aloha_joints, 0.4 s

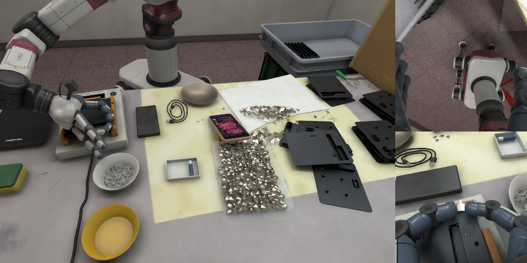R joints 147 137 60 95 122 77 -170, 359 -565 68, 66 56 -49, 64 -77 -1, 8, tips 0 -14 129, 23 102 129, 0 12 131, -23 99 132. L joints 149 47 75 110 121 96 -29, 500 210 323, 0 0 -100, 0 -100 0, 126, tips 0 76 145, 23 -74 147, 0 -74 147, -23 -74 147. Torso joints 119. Camera 787 -799 489, -38 59 -72, 82 57 4
[2.598, 0.820, 1.311, 1.926, 2.114, 1.669, -0.501, 1.00, 0.000, 0.076, 0.145, 0.023, -0.074, 0.147, 0.000, -0.074, 0.147, -0.023, -0.074, 0.147, 2.561, 2.386, 1.040, 1.662, 2.129, 1.346, -2.976, 0.06, 0.000, -0.014, 0.129, 0.023, 0.102, 0.129, 0.000, 0.012, 0.131, -0.023, 0.099, 0.132, 0.119]

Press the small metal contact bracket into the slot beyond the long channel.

[2.599, 0.817, 1.312, 1.925, 2.116, 1.669, -0.499, 1.00, 0.000, 0.076, 0.145, 0.023, -0.074, 0.147, 0.000, -0.074, 0.147, -0.023, -0.074, 0.147, 2.563, 2.386, 1.037, 1.655, 2.128, 1.349, -2.982, 0.06, 0.000, -0.014, 0.130, 0.023, 0.102, 0.130, 0.000, 0.012, 0.131, -0.023, 0.103, 0.128, 0.119]
